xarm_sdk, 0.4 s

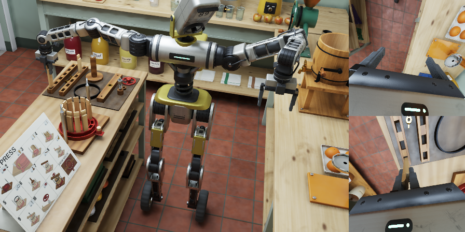R -40 -770 143, -1 0 -100, 6 100 0, 13. L 366 423 427, 0 0 -100, 0 100 0, 110. Base. Camera 1664 251 1273, -79 -14 -60, -21 98 5
right.set_servo_cartesian([-40.2, -770.2, 143.2, -179.9, -0.4, 176.8])
right.set_gripper_position(101)
left.set_servo_cartesian([366.5, 423.2, 426.7, 180.0, 0.0, 180.0])
left.set_gripper_position(850)
base.move(0.0, 0.0, 0.0)

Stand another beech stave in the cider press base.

right.set_servo_cartesian([1.0, -716.0, 206.9, -180.1, -0.3, 181.8])
right.set_gripper_position(1)
left.set_servo_cartesian([366.4, 423.6, 426.6, 180.0, 0.0, 180.0])
base.move(-0.2, 0.0, 0.0)
